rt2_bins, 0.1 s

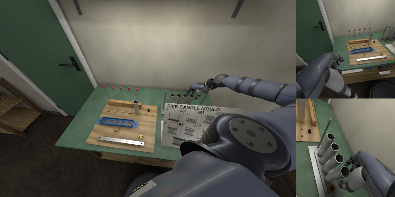R 347 -593 177, 0 0 -100, 100 4 0, 25, tips 15 19 124, 16 75 126, 6 44 74, -10 40 66, -22 39 60. L 401 341 332, -25 -43 -87, -87 50 0, 72, tips 15 12 123, 16 -105 124, 6 -43 74, -10 -40 66, -22 -39 60. Base. Head -35 47. Camera 116 -46 690, 56 -39 -73, -57 -82 0

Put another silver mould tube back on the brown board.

0 128 128 127 128 128 128 188 128 128 128 128 128 128 128 128 128 128 128 128 128 128 128 128 128 128 128 128 128 65 128 128 128 128 128 128 128 128 128 128 128 128 128 128 128 128 128 128 128 128
